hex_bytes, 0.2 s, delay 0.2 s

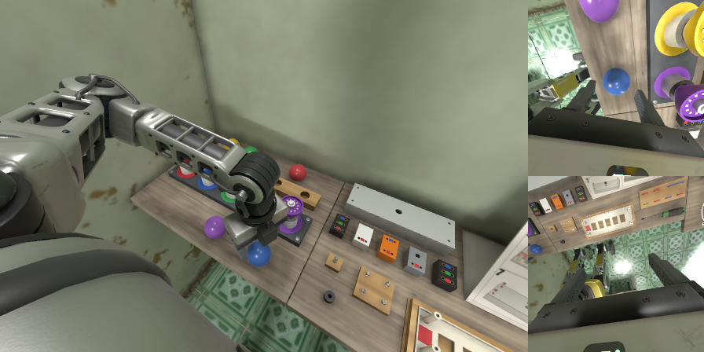R 379 106 -59, 0 100 0, 84 0 -55, 110. L -13 436 219, 0 100 0, 83 0 56, 70. Base. Head 33 46. Camera 1317, 0 72 70, 100 0 0

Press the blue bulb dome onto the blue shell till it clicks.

8008008008008008000008027FF8B28008008005E0800800800800800
